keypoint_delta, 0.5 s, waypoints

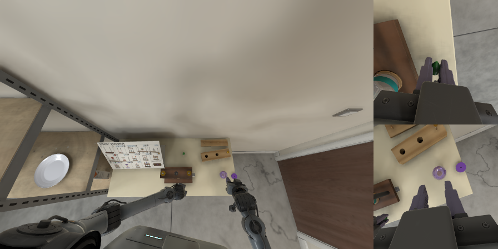R 266 815 -2, 8 91 41, 98 0 -19, 33. L -40 1044 -69, 5 100 -2, -36 0 -93, 15. Base. Head 11 66. Camera 1083, 0 91 41, 100 0 0

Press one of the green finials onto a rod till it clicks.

R500500500 L410399502628463503607463477 B500500500 E499500
